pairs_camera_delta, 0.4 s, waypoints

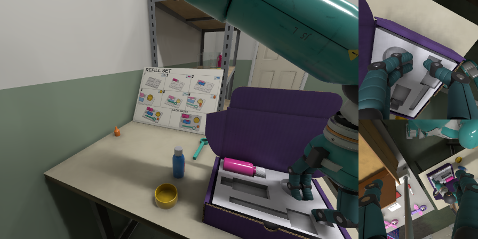R 220 -76 -191, -12 84 53, -69 -45 57, 126, tips 0 -75 146, 12 74 147, -12 74 147. L 249 160 276, 4 88 47, -1 47 -88, 17, tips 0 17 143, 12 -17 146, -12 -17 146. Base. Head 46 24. Camera 324, 0 -92 -40

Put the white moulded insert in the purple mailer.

R: position x=+0 y=+0 z=+0 index index_x=+0 index_y=+0 index_z=+0 middle middle_x=+0 middle_y=+0 middle_z=+0 | L: position x=+1 y=+24 z=+12 rotation rx=+0.9 ry=-0.3 rz=+0.8 grip=-15 thumb thumb_x=+0 thumb_y=-27 thumb_z=-14 index index_x=+0 index_y=+24 index_z=-11 middle middle_x=+0 middle_y=+24 middle_z=-11
